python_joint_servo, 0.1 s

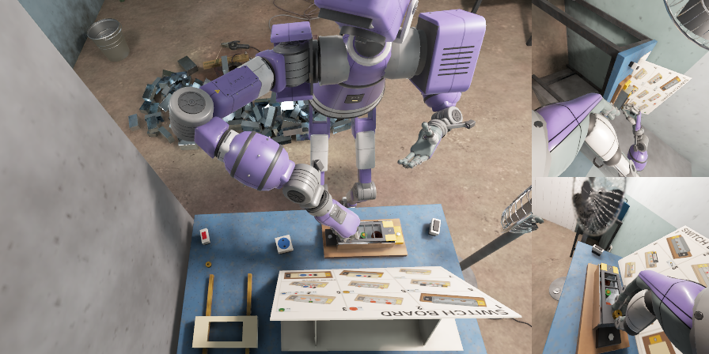R joints 139 50 -122 121 87 -33 10, 455 -80 927, 0 1 -100, 49 87 0, 8, tips 9 35 124, 25 56 125, 7 59 125, -10 43 55. L joints -37 15 17 131 -38 57 -143, 214 158 952, 34 -63 70, -69 34 64, 96, tips 15 12 123, 21 -106 124, 4 -106 125, -13 -107 122. Torso joints 398. Base. Camera 758 -184 1732, -51 -10 -86, -1 99 -12
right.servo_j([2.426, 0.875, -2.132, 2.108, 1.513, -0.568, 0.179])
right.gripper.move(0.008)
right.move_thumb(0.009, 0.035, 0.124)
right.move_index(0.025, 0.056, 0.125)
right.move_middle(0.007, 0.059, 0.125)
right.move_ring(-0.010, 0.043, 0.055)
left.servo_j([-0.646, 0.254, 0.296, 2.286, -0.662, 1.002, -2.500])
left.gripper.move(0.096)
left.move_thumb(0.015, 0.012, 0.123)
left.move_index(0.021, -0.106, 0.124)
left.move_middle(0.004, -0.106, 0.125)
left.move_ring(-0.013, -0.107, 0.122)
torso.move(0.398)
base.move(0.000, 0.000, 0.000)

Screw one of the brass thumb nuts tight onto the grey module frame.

right.servo_j([2.437, 0.878, -2.125, 2.109, 1.531, -0.581, 0.172])
right.gripper.move(0.011)
right.move_thumb(0.010, 0.033, 0.124)
right.move_index(0.025, 0.059, 0.125)
right.move_middle(0.007, 0.061, 0.125)
right.move_ring(-0.010, 0.044, 0.055)
